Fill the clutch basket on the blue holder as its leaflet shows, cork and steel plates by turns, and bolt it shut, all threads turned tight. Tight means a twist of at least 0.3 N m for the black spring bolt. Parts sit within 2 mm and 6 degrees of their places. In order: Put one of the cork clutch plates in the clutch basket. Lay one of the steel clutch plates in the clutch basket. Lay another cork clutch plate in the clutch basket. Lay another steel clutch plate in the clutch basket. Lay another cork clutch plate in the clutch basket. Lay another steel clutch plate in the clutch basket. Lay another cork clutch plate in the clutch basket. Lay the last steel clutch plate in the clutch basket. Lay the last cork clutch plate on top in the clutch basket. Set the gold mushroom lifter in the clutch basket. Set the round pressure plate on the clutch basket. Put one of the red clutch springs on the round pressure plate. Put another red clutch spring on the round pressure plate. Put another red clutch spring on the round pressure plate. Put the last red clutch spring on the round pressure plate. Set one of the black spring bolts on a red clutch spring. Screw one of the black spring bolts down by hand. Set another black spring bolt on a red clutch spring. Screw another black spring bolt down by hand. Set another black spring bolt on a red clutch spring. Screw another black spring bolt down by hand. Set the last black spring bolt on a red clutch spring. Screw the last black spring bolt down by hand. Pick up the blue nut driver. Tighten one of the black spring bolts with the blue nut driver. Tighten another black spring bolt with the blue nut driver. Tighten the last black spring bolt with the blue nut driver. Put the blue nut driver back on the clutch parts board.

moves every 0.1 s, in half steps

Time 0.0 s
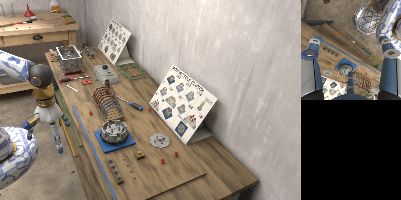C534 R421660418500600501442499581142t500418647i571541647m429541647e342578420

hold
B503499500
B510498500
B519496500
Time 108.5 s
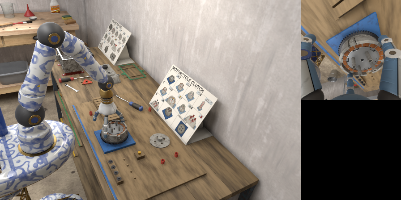C534 R459709494503600495586495449142t500407640i571538646m429538646e413584470

R500472500i499500501
R500464500t500501501i500501500m500501500
R500468498t500505503i501502499m499503499
Rt500507504i501502499
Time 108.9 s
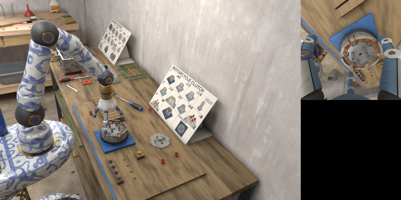C534 R459702494503600495586495449142t500410642i571539646m429539646e409582467

R500496500t500507504
Rt500505503i500502500
Rm500501500
R503488497t500506502i493497501m507497501
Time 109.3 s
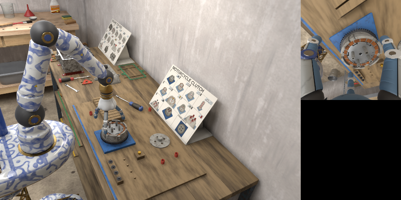C534 R459702494502600495586495449142t500416645i572542646m428541646e409581467

R508468492t500511501i490494501m512494501
R529464476502500500500t500514501i490494500m512493501
R557480455t500511500i491494500m510494500
R578494439501502502500t500508500i491495500m510494500
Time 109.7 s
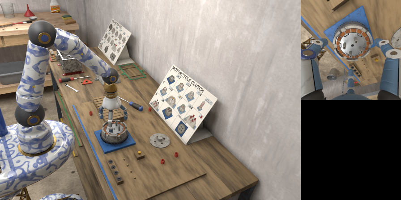C534 R467697487502600497586497449120t500431647i559534647m442533647e408581464

R583500435501502502500t500506500i490494500m510494500
R583500433t500505500i490495500m510494500
R583500433502500500500t500506500i491495500m510494500
R583500435t500507500i490494500m510494500
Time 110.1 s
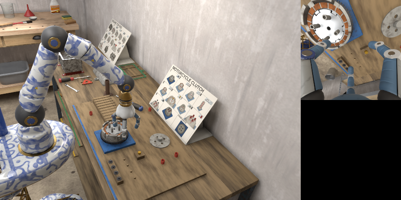C534 R485697473500600498586499448098t500438647i548528647m454526647e419584463

R583500435t500508500i490494500m510494500
R573520442502502499500t500509500i490494500m510494500
R555552456t500509500i490494500m511494500
R534572474t500509500i490494500m511494500
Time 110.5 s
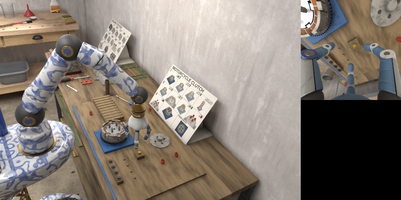C534 R498704462500600500585500448073t500449647i537521647m466520647e432591461

R515570491500500500500t500509500i489494500m511494500
R502550500t500511500i489494500m505497500
R498524501t500512500i495497500m505497500
R498504500t500512500i495497500
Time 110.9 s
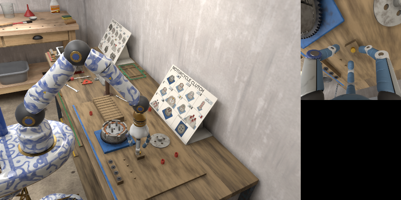C534 R499713462500600500585500448050t500462647i527515647m474515647e439596461

Rt500512500
Rt500504498i491495497m508495497
Rt500502500i499499500m501500500
R500502500t500502500
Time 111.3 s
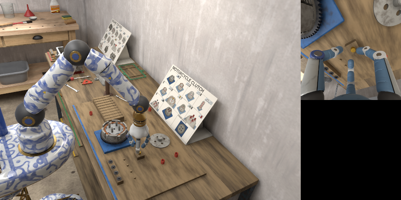C534 R499712462500600500585500448038t500469646i522512646m478513646e438595461

R501514502i503502501m497502501
R501526504
R501528502
R500522500
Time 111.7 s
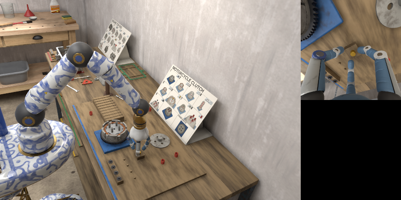C534 R500717462500600500585500448040t500472647i524514647m476514647e441597462

R500512500
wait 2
R500500500
Ri494497501m505497501
Ri495497501
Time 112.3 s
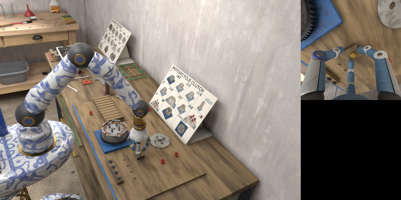C534 R500718462500600500585500448039t500472647i523514647m476514647e442598462

Ri495497501m505497501
Ri495497501m505497501
Ri494496500m506496500
Ri493496499m506496499
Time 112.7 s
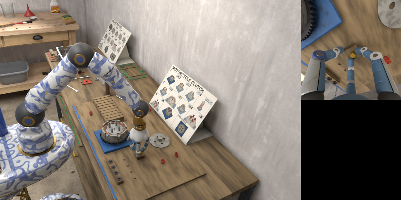C534 R500718462500600500585500448030t500472647i517510648m483510648e442598462

Ri492495498m507495498
Rm506497499
Ri491495497m508496498
Ri490496496m509497498
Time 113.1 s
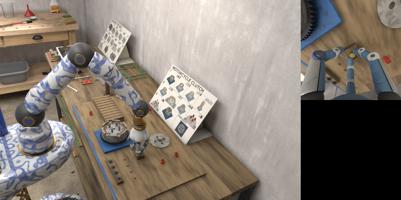C534 R500718462500600500585500448024t500472647i513507648m486507648e442598462

Ri489496495m510497496
Ri487496494m513497495
Ri487497494m514498494
R500496502i491500497m509501497
R498472501i494500498m506500498
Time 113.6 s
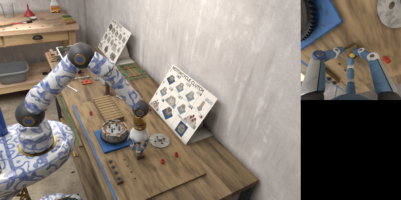C534 R500718462500600500585500448023t500472647i513506648m486507648e442598462

R498442500
R498414500
R495400503500502500500
R479404519500510500500
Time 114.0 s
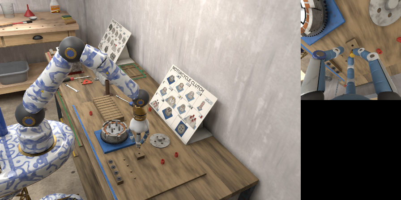C534 R499702462500600500585500447023t500472647i513507648m486508649e433591461

R455420538500518500500
R434452557500526500500
R421482566500532500500
R416498571501534502500
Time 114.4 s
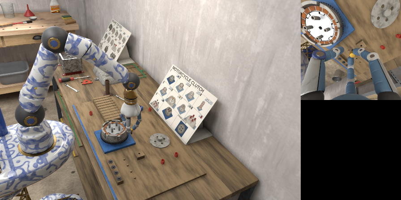C534 R487691473501600500574499433023t500472647i513507648m486508649e418584462

R416500571501534502500
R416502571502534500500
R420508568500534500500
R447530546501528502500
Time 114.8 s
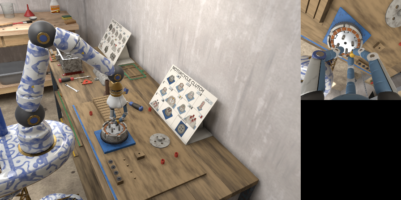C534 R469692488501600500556499417023t500472647i513507648m486508649e408581463

R476548521501520502500
R495538505
R500514502
hold
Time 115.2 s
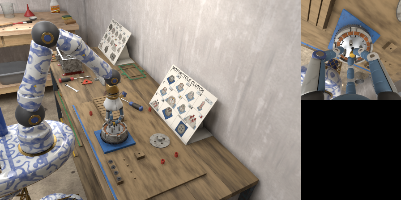C534 R466699491500600500548500412023t500472647i513507648m486508649e410582466

hold
R502508499500502500500
R504516499500504500500
R502520499500504500500
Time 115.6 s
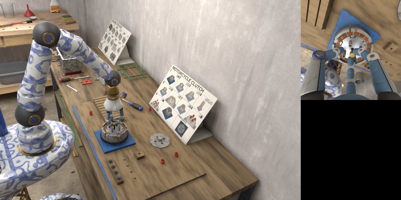C534 R466700491500600500547500412023t500472647i513507648m486508649e411582467

R500516500
R500508500
hold
hold
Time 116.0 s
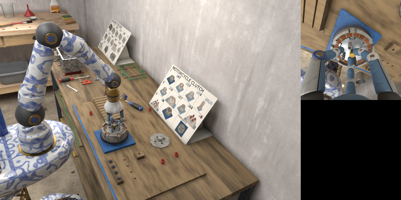C534 R466703491500600500546500411023t500472647i513507648m486508649e412583468

R500500500
R500502500
R500508500
R500514500
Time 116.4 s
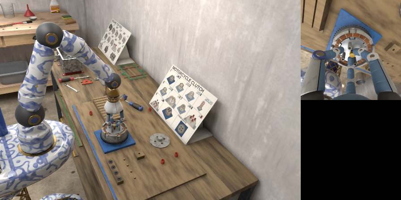C534 R466703491500600500546500411023t500472647i513507648m486508649e413583468

R500512500
hold
hold
R500500500
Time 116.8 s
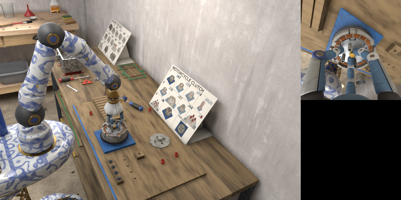C534 R466705491500600500546500411023t500472647i513507648m486507649e414584469

Ri495500498m505499498
R500502500i498500499m502500499
R500504500t500499500i501500500m499500500
R500504500t500498500i501501500m499501500
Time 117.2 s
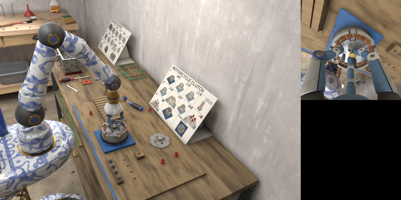C534 R466705491500600500546500411025t500471647i514507648m485508649e414584469

R500498500t500497500i502501500m498501500
R500474500t500497500i502502500m498502500
R508450500500498500500t500494500i506504499m495503499
R539450500500488500500t500490500i513508499m487508499
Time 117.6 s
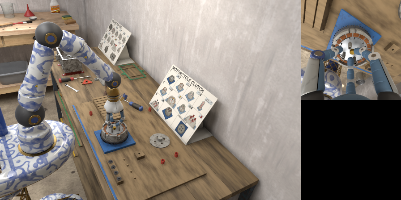C534 R467702491500600500546500411030t500468647i516508648m483509649e412582467

R574464501500476500500t500491500i514509499m487508498
R597484502500470502500t500496500
R603494502498468500500t500501500i505503499m495503499
R605500502499466498500t500503500e574538511
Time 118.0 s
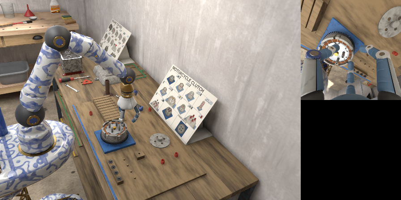C534 R485696491499600500563500422056t500460647i529517647m471517647e421587470

R607500503500466498500t500504500
R607500501500466500500t500504500
R607500501500466498500t500504500m501500500
R605506502500466498500
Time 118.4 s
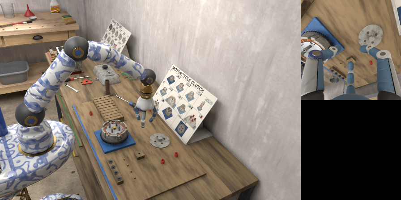C534 R508696492499600500581501441053t500465647i529517646m470517647e438597471

R599516501500466498500
R574548501500468498500
R544578499500472498500
R518584501500478498500
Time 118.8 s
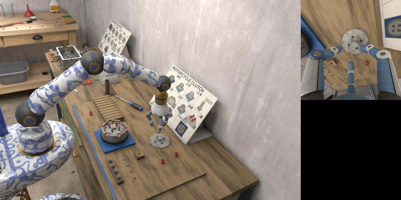C534 R523702491499600500591501459052t500466647i529517646m471517647e451611471

R506568500500484498500
R500538500
R498514500
hold
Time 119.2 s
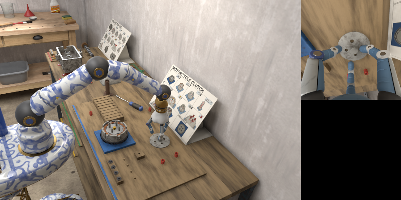C534 R524714491500600500595500467052t500466647i529517646m471517647e454615472

hold
R501514502
R501528504500502500500
R501532504
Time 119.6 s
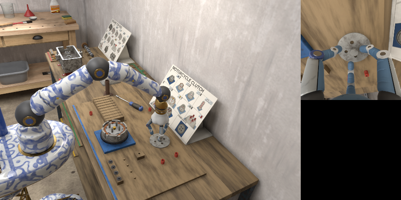C534 R524716492500600500594500467052t500466647i529517646m471517647e455617472

R500524502
R500514500
hold
R500500500
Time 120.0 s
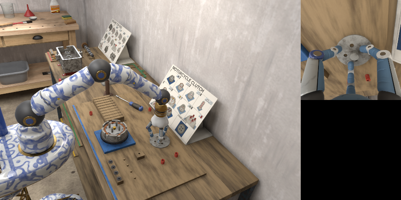C534 R524721492500600500594500466052t500466647i529517646m471517647e456618473

hold
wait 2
Ri495497502m505497502
hold
Ri495497502
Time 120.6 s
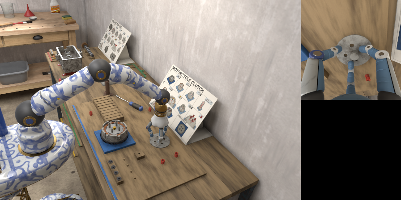C534 R524721492500600500594500466048t500466647i527515648m473515648e456618473

Ri495497501m505497501
Ri494497500m506496500
Ri493496500m507496500
Ri492496499m508496499
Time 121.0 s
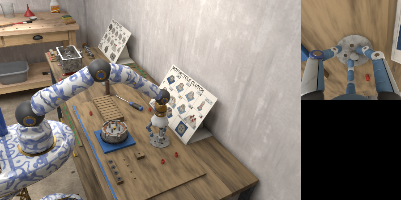C534 R524721492500600500594500466038t500466647i521512649m479512649e456618473

Ri492496499m508496499
Ri492496498m509495498
Ri491496498
Rm508497497
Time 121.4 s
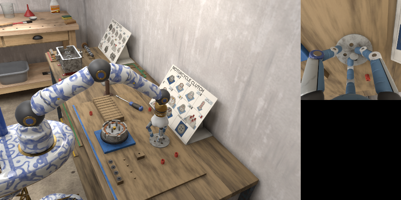C534 R524721492500600500594500466034t500466647i518509649m482509650e456618473

Ri491498498
R500496500m508499498
R498478500i492499497
R500454500
R500428500
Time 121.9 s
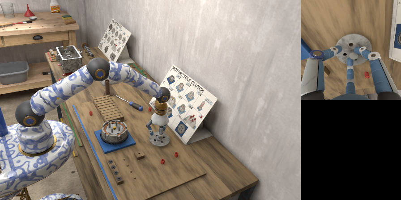C534 R524716492500600500594500466033t500466647i518508649m481509650e455616472

R498408500500502500500
R490400499500504500500
R475404500500508500500
R447430499500518500500
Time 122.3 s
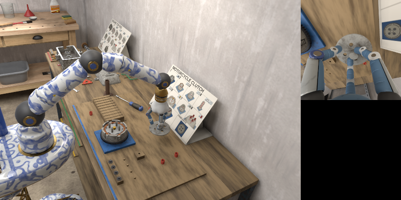C534 R522697492500600500593500464033t500466647i518508649m481509650e448607471

R420458498500528500500
R403480500500534500500
R399494499500534502500
R399500499500534502500
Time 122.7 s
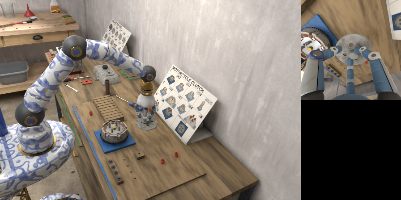C534 R503691492501600500583500444033t500466647i518508649m481509650e433593470

R400500497500536502500
R399500499500536502500
R399500499500534502500
R402498497500534502500
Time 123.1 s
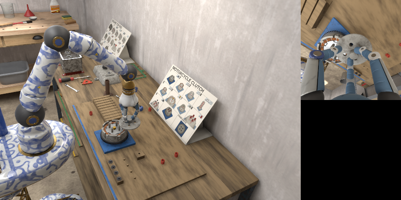C534 R482692492501600500566500425033t500466647i518508649m481509650e417585468

R408500497500532502500
R430508499500526502500
R454514501500520502500
R477510500
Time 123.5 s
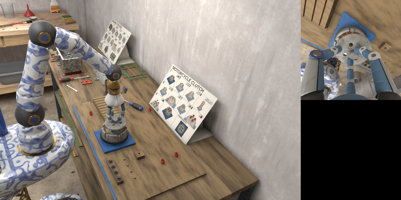C534 R467693491500600500550500413033t500466647i518508649m481509650e408581464

hold
hold
hold
R504508501498504501500
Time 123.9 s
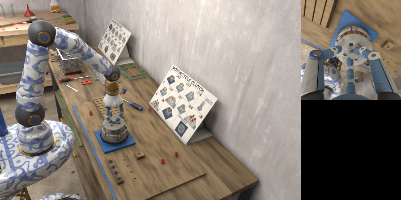C534 R466694491500600500549500413033t500466647i518508649m481509650e408581464

R504516501495506503500
R503520503
R500514500
R498508500
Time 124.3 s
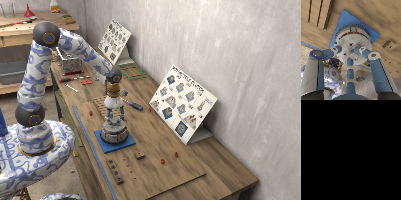C534 R466697492498600497546498411033t500466647i518508649m481509650e411582467

hold
hold
hold
R500508500
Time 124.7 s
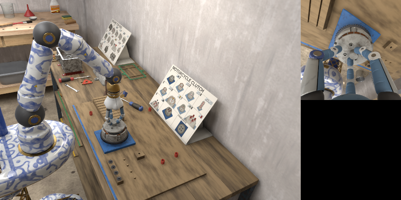C534 R466698492498600497546498411033t500466647i518508649m481509650e411582467

R500516500
R500520500
R500516500
R500510500
